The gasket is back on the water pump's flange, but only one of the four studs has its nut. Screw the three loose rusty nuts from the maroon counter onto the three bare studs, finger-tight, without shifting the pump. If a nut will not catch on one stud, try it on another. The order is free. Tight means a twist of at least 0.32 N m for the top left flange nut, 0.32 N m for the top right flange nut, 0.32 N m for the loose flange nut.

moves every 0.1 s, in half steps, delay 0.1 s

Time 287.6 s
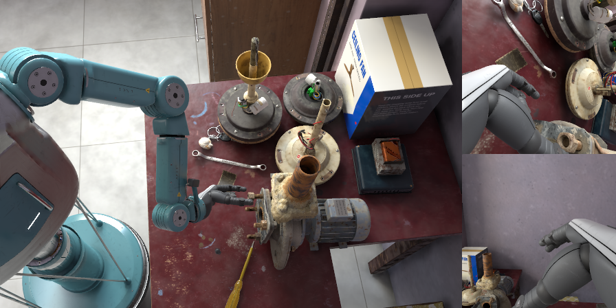C566 R431677243540560569590460483096t515488623i521606624m504606625e337707201 L508791347599515505515423438062t513508623i516406626m506456574e460732386

L499502526t500491501
L501490526t504490502
L504482520t508491502
L505476511t513495502
L507472505t517497502
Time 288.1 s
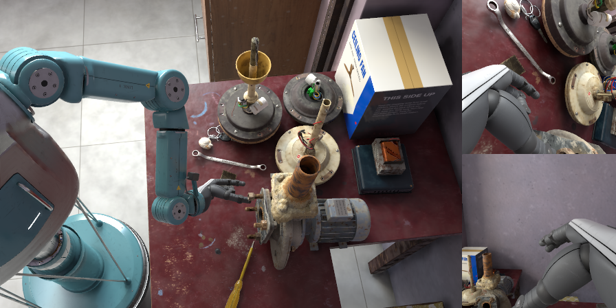C566 R431677243540560569590460483096t515488623i521606624m504606625e337707201 L508790350599516504515424437050t501496623i516406626m506456574e460730389

L510472499t520500502
L509476491t523504502
L510480485t525508501
L510490485t527514500
L510498487t527519499
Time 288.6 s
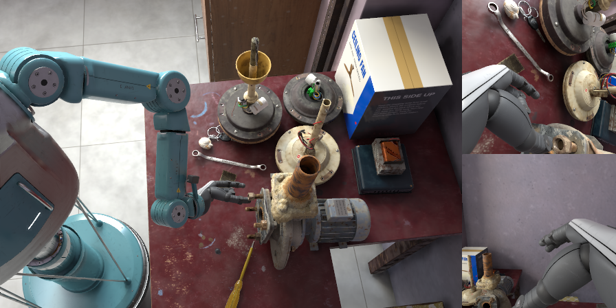C566 R431677243540560569590460483096t515488623i521606624m504606625e337707201 L508788347599516505515425436038t507484624i516406626m506456574e461731387

L509504493t527522498
L508508501t523521497
L504512514t519514497
L498514518t512504498
L498510516t506498500
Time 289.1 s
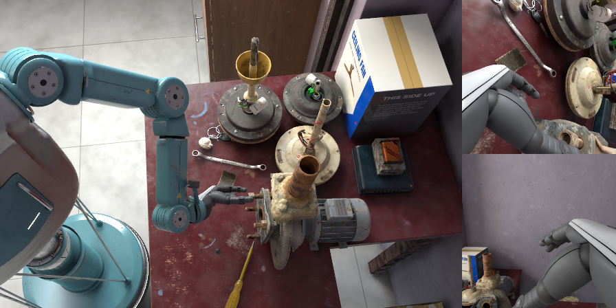C566 R431677243540560569590460483096t515488623i521606624m504606625e337707201 L508791346599514505514424437068t530514621i516406626m506456574e460732385

Lt504493501
Lt500489502
Lt497486503
Lt492484503
Lt491483503
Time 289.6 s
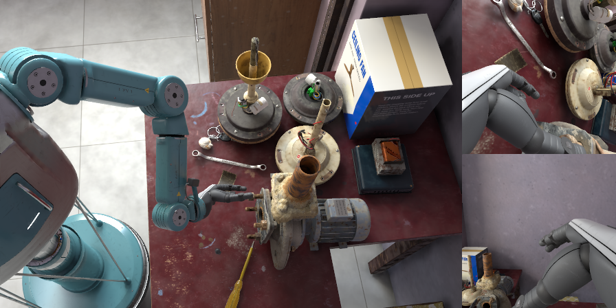C566 R430677243540560569590460483096t515488623i521606624m504606625e337707201 L508791347599514505514423438066t534512621i516406626m506456574e460732386

L501498506t489481503
L503476506t488480502
L502468504t487481501
L501488494t489485500
L498512486t487490499
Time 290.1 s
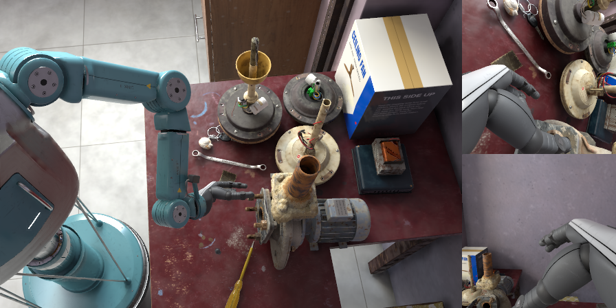C566 R431677243540560569590460483096t515488623i521606624m504606625e337708201 L509786346599514506515423438049t522495624i516406626m506456574e461730387

L495526491t487493499
L492532503t485493499
L494530517t490493499
L496516521t497498500
L497506523t505507502
